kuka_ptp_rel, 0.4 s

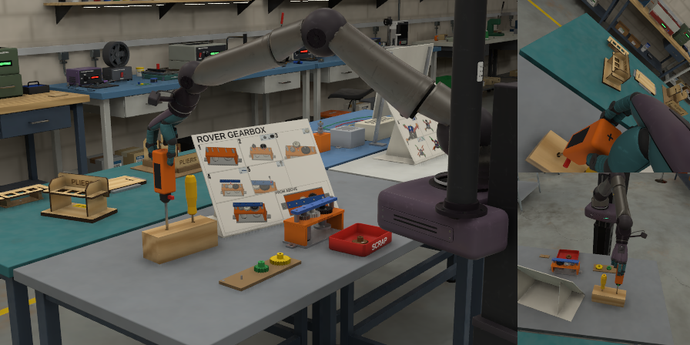R joints -35 56 -13 52 -2 37 20, 711 345 1134, 0 -1 -100, 98 21 0, 35, tips 17 20 124, 23 70 126, 6 70 125, -10 43 56, -22 41 51. Torso joints 836. Base. Camera -861 1145 1523, 80 -55 -24, -57 -82 -2

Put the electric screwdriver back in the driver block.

PTP_REL {A1 -0.12, A2 2.35, A3 -0.14, A4 1.29, A5 -0.05, A6 -3.55, A7 0.75}
GRIP(20.1)
